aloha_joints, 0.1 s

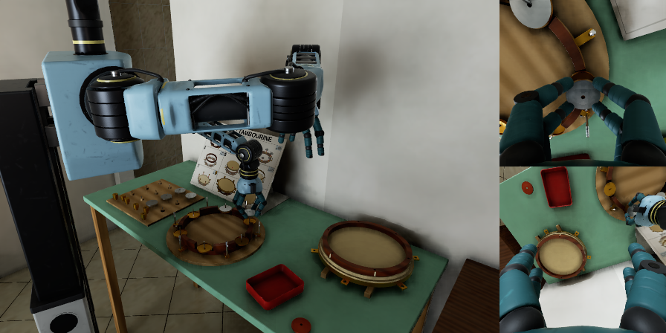R joints 92 31 -83 85 -89 98 144, 522 -127 364, 0 0 -100, 0 100 0, 112, tips 19 -66 131, 19 66 131, -19 66 131, -19 -66 131. L joints 61 20 -92 75 -115 71 50, 473 74 68, 0 0 -100, 99 -17 0, 23, tips 19 20 130, 19 -19 131, -19 -20 131, -19 21 131. Torso joints 862. Base. Camera 8 -817 651, 43 82 -38, 89 -46 0
[1.056, 0.357, -1.613, 1.311, -2.004, 1.243, 0.870, 0.21, 0.019, 0.020, 0.130, 0.019, -0.019, 0.131, -0.019, -0.020, 0.131, -0.019, 0.021, 0.131, 1.605, 0.542, -1.447, 1.485, -1.555, 1.714, 2.517, 1.00, 0.019, -0.066, 0.131, 0.019, 0.066, 0.131, -0.019, 0.066, 0.131, -0.019, -0.066, 0.131, 0.862, 0.000, 0.000, 0.000]

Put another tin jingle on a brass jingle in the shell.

[1.047, 0.349, -1.617, 1.292, -2.008, 1.231, 0.864, 0.07, 0.018, 0.013, 0.128, 0.020, -0.003, 0.125, -0.018, -0.008, 0.128, -0.018, 0.004, 0.125, 1.605, 0.542, -1.447, 1.485, -1.555, 1.714, 2.517, 1.00, 0.019, -0.066, 0.131, 0.019, 0.066, 0.131, -0.019, 0.066, 0.131, -0.019, -0.066, 0.131, 0.862, 0.000, 0.000, 0.000]
